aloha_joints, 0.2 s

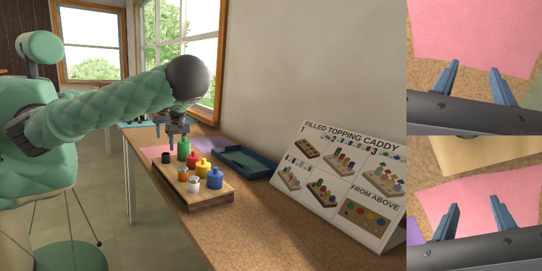R joints 120 41 -118 124 -76 72 -16, 616 -124 847, 0 -1 -100, -100 -2 0, 50. L joints 93 41 -86 123 94 -93 -6, 612 77 850, 0 0 -100, -100 -1 0, 50. Torso joints 455. Base. Camera 216 -1124 1235, 46 84 -29, 89 -46 5
[1.623, 0.711, -1.505, 2.152, 1.649, -1.628, -0.112, 0.45, 2.099, 0.721, -2.062, 2.171, -1.323, 1.260, -0.273, 0.46, 0.455, 0.000, 0.000, 0.000]

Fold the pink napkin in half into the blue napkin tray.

[1.602, 0.714, -1.522, 2.165, 1.621, -1.611, -0.105, 0.45, 2.080, 0.719, -2.079, 2.186, -1.353, 1.238, -0.255, 0.46, 0.454, 0.000, 0.000, 0.000]
